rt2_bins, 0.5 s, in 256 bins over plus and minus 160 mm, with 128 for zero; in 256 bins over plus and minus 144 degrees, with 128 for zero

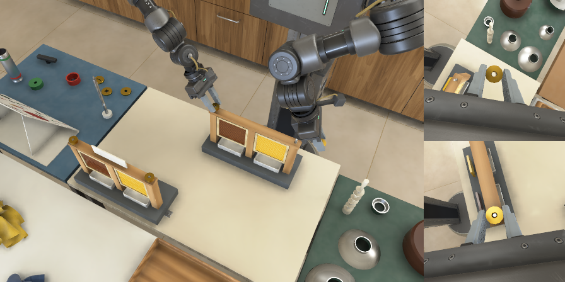R 418 -141 237, 0 55 -84, 100 -1 0, 29. L 483 240 376, -18 44 -88, 93 36 -1, 28. Base. Camera 1134 300 1210, -49 -31 -82, -52 85 -1

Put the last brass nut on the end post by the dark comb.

0 128 128 128 128 128 128 254 89 86 111 133 129 146 255 128 128 128
